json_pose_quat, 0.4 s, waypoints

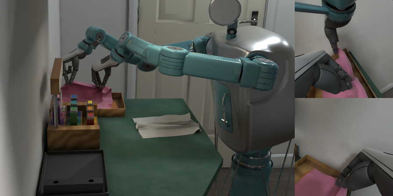R 759 -167 899, 5 37 -93, 100 -7 3, 0, tips 15 40 125, 16 53 126, 6 45 63. L 631 -155 885, 0 -25 -97, -100 2 0, 0, tips 14 -38 125, 20 -49 125, 5 -47 126. Base. Camera 802 1559 1416, -20 -93 -32, -98 20 4
{"right": {"position": [0.759, -0.167, 0.899], "rotation": [0.120, -0.716, -0.671, -0.150], "gripper": 0.000, "thumb": [0.015, 0.040, 0.125], "index": [0.016, 0.053, 0.126], "middle": [0.006, 0.045, 0.063]}, "left": {"position": [0.631, -0.155, 0.885], "rotation": [0.088, 0.696, -0.707, 0.089], "gripper": 0.000, "thumb": [0.014, -0.038, 0.125], "index": [0.020, -0.049, 0.125], "middle": [0.005, -0.047, 0.126]}, "base": [0.000, 0.000, 0.000]}

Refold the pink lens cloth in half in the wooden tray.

{"right": {"position": [0.759, -0.154, 0.898], "thumb": [0.016, 0.052, 0.121], "index": [0.018, 0.041, 0.122]}, "left": {"position": [0.631, -0.144, 0.886], "thumb": [0.018, -0.061, 0.116], "index": [0.019, -0.034, 0.119], "middle": [0.005, -0.040, 0.122]}, "base": [0.000, 0.000, -0.001]}
